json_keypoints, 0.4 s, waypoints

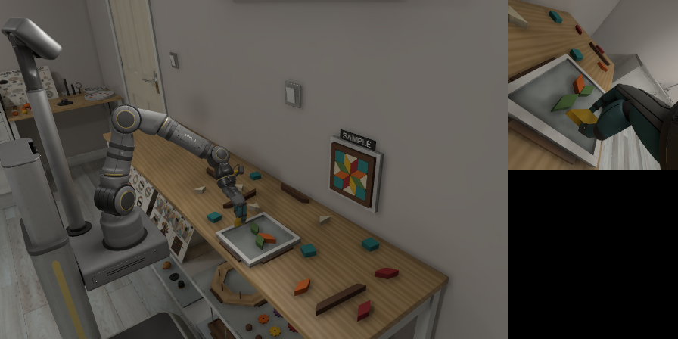R 387 -233 64, -1 -3 -100, -11 -99 3, 13, tips 13 20 104, 13 56 105, 6 36 55. Base. Camera -150 -1150 764, 49 75 -44, 82 -57 -5
{"arm": {"points": [388.1, -229.8, 183.7, 389.0, -216.4, 63.3, 385.5, -249.5, 64.2], "thumb": [12.9, 20.3, 104.3], "index": [12.7, 56.0, 105.3], "middle": [5.7, 36.5, 55.3]}, "base": [0.0, 0.0, 0.000]}

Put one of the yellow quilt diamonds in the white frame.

{"arm": {"points": [373.8, -303.8, 179.0, 373.4, -297.1, 58.8, 373.5, -317.1, 59.3], "thumb": [13.5, 26.6, 102.9], "index": [13.6, 48.7, 103.7], "middle": [5.6, 36.5, 56.0]}, "base": [0.0, 1.0, 0.001]}
